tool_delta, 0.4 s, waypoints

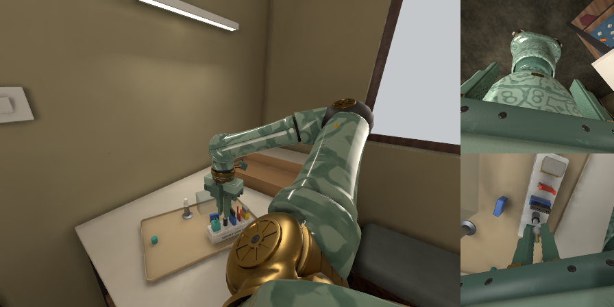R -19 374 470, 0 100 0, 85 0 -53, 13. L -186 234 -98, 12 99 -1, 16 -1 99, 110. Base. Head -81 21. Camera 470, 0 36 93, 100 0 0

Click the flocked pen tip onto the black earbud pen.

R508499512500500500495 L500500500500501500500 B500500500
